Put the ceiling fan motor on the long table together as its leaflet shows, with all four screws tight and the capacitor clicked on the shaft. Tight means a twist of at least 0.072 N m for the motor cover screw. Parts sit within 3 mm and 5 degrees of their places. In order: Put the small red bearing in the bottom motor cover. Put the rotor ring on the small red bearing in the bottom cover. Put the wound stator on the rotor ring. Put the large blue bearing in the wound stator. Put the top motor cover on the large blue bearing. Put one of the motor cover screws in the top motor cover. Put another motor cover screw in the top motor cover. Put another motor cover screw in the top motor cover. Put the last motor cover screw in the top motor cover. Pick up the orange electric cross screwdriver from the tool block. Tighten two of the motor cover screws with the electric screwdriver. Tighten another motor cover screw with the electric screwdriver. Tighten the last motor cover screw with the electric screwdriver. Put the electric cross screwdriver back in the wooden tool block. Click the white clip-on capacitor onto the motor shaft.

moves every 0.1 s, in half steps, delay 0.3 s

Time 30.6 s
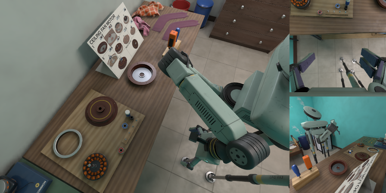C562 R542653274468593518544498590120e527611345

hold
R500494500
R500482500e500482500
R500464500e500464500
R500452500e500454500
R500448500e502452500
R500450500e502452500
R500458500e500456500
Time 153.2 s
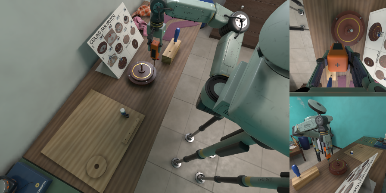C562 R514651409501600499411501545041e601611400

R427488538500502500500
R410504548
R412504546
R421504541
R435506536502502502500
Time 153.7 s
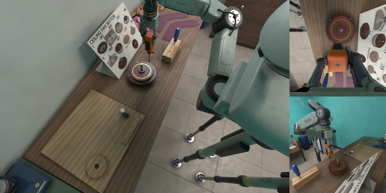C562 R500642416500600499412501547041e586607402

R461516522
R485524506
R498518500
R502510500
hold
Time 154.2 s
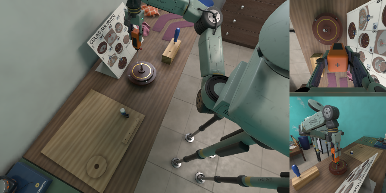C562 R487645423500600500412500548041e572609403

hold
R500498500
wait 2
R497502494
R494508489
R494510489
R497508492
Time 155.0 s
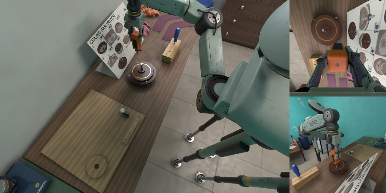C562 R487647423500600500412500548041e572609404

R498504498
R500500500
hold
hold
hold
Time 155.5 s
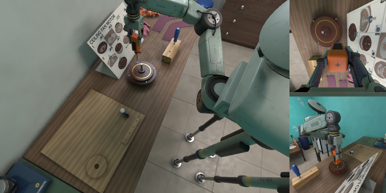C562 R486649421500600500412500548041e572610404

R500498500
R500504500
R500508500
R502512500
R500512500
R500516500
R500520500
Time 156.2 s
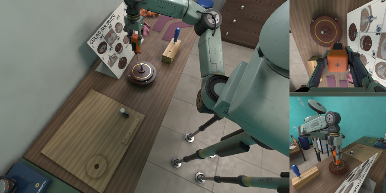C562 R486650421500600500412500548041e572611404

hold
hold
R498520502
R498522502
hold
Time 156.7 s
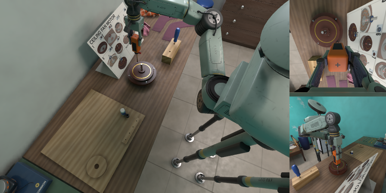C562 R486650421499600501412499548041e572611404

hold
hold
hold
hold
hold
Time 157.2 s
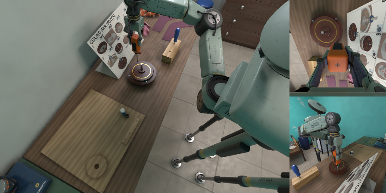C562 R486650421500600501412499548041e572611404

hold
R500522502
R500522502498502500500
hold
hold
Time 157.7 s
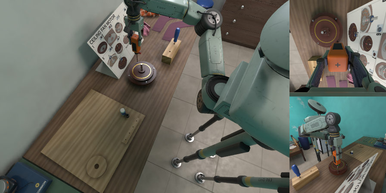C562 R486651421500600501412499548041e572611404

hold
hold
hold
R498522502
hold
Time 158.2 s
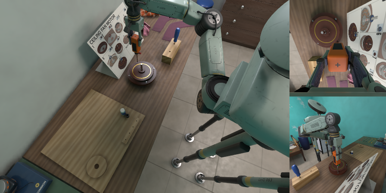C562 R486651421499600501413499549041e573611405

hold
hold
R500522500
hold
R500520502
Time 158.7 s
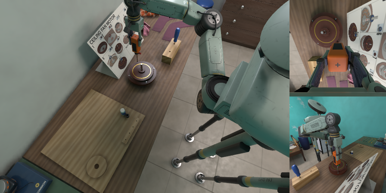C562 R486651421499600500413499549041e572612405

hold
R498500500500500500500
hold
hold
hold
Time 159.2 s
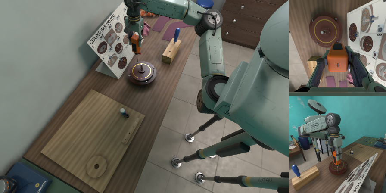C562 R486651421499600501412499548041e573612405

hold
R500488502
R500472500
R500452498
R496432488
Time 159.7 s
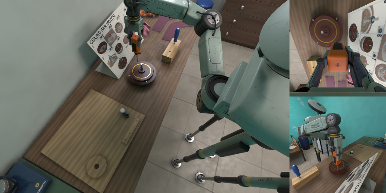C562 R486651421500600501411499546041e572611405

R485440458
R471486432500500500500
R461504415
R463502415
R468502422498500500500
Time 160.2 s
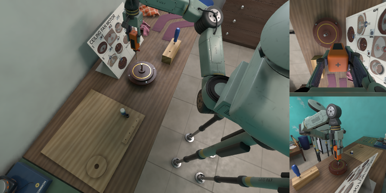C562 R482642413499600501412499548041e569606402

R472506436
R484514464
R494522487
R500518500
R500508502
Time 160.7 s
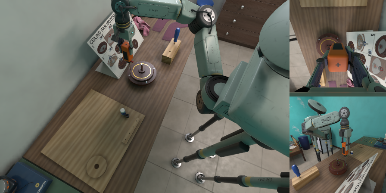C562 R474644395499600500412499548041e563605401

hold
hold
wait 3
R497504492
R492508487
R492510489
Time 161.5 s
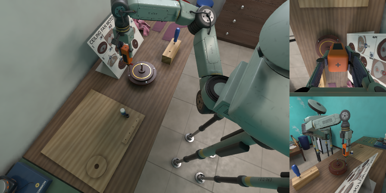C562 R474647395499600500412499548041e563606401

R495508495
hold
hold
hold
R500502500
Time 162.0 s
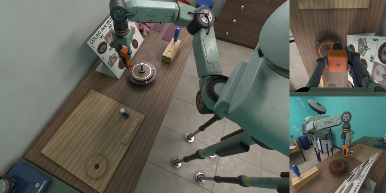C562 R473649393499600500412499548041e561607402

R500506500
R500510500
R500512500
R500516500
R500518500
hold
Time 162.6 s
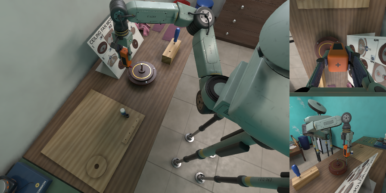C562 R473650393499600500412499548041e562607402

R500520502
hold
hold
hold
hold
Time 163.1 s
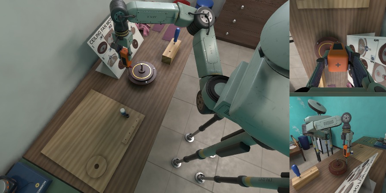C562 R473650393499600500412499548041e562608402

hold
R498520500
hold
hold
R500520502498502500500
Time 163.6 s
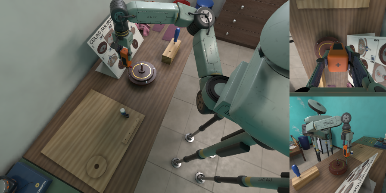C562 R473651393499600500412499548041e561608402

hold
hold
hold
R498520500
hold
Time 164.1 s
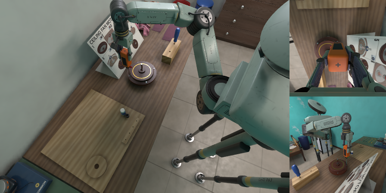C562 R473651393499600500413499549041e562608402

R500520500
hold
hold
R498520502
hold
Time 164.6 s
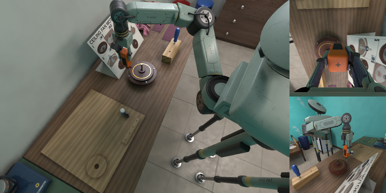C562 R473651393499600500413499549041e561608402

R500520500
R500520500
hold
hold
hold
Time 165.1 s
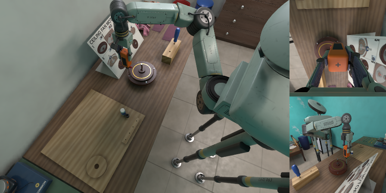C562 R473652393499600500413499549042e562608402

R498500500500500500500
hold
hold
R500500500
hold
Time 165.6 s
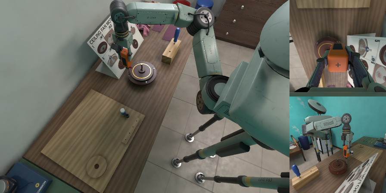C562 R473652393499600500412499547041e561608402

hold
R500488500
R500474500
R506452497
R513430494
R544442481
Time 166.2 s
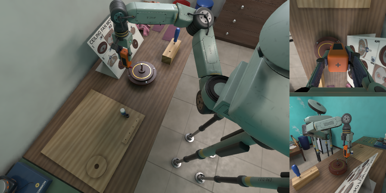C562 R473652393499600500411499547041e562608402

R575488472
R594506467
R600504464
R590504466
R579508472
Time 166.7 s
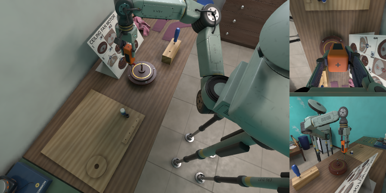C562 R484642389498600501413498548041e574604401

R550514482
R523524492
R506522497
R500512500
R500504500
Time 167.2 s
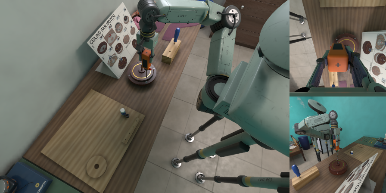C562 R502644382498600501412498548041e589605400

hold
hold
hold
hold
R493500491
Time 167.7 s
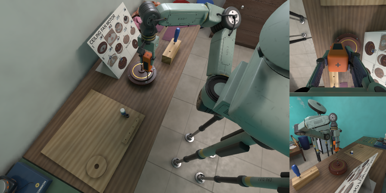C562 R503647382499600500412499548041e590607401

R487504484
R488506486
R493508493
hold
hold
hold
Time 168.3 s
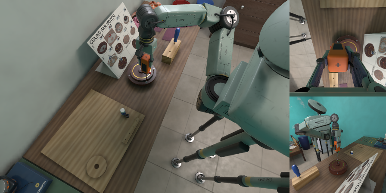C562 R501649379499600500412499548041e587607401

R500500500
R500504500
R502510502
R500512502
R500512500
R500516500
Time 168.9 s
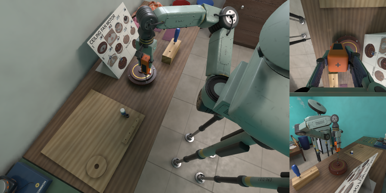C562 R501650380499600500412499548041e587607402

R500518500
hold
hold
hold
hold
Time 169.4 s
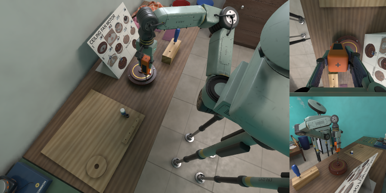C562 R501650379499600501412498548041e587607402

hold
hold
hold
hold
hold
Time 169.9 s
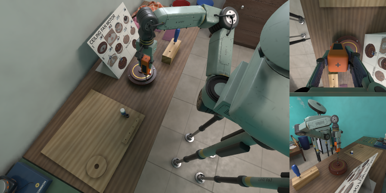C562 R501651379499600501412498548041e587607402

R500518500
R500518500500502500500
hold
R498516502498500500500
R498518502
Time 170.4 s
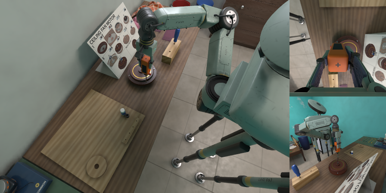C562 R501651379498600501412498548041e587608402

hold
hold
hold
hold
R500518500
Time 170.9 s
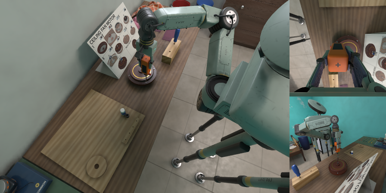C562 R501651379498600500413498549041e587608402

hold
hold
hold
R498518500
R500516500500502500500
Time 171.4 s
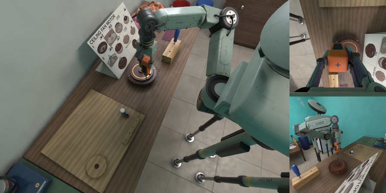C562 R501651379498600501413498549041e587608402

hold
R500518502
R498500500500500500500
hold
hold
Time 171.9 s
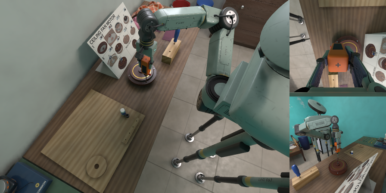C562 R501652379498600501413498548041e587608402

hold
hold
R500484500
R502468502
R508444511
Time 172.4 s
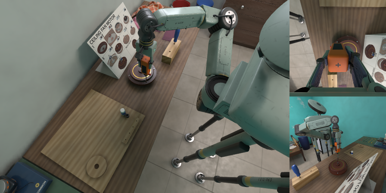C562 R500652379499600501412498547041e587608402

R520426525
R542442552
R557484578
R565498595
R565496591
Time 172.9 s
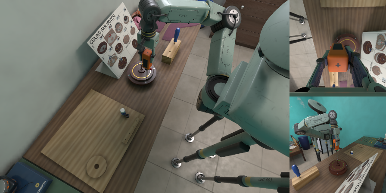C562 R505641385498600501413498549041e591606400

R565494591e549522492
R565496591500498498500e550502482
R567496595e547488475
R565494593500500500500e536496482
R563494591e525510492
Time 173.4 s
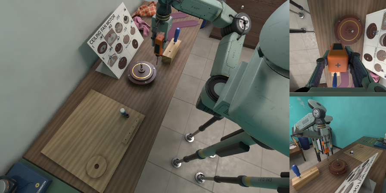C562 R522640410498600500412498548041e606612398

R562496589e520496487
R560496586e516482483
R552494573e509488491
R534504549e504502499
R518516528e504508501
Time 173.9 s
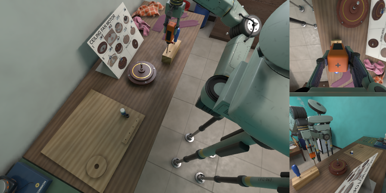C562 R538639432498600499413499548041e613612395

R505516509
hold
R498502498
hold
hold
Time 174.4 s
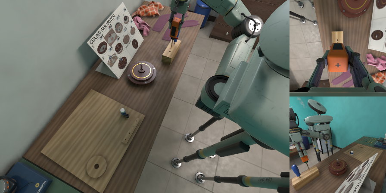C562 R544641442498600500412499548041e615612394

hold
hold
R495506493
R490514485498500498500
R492522489
R497528494
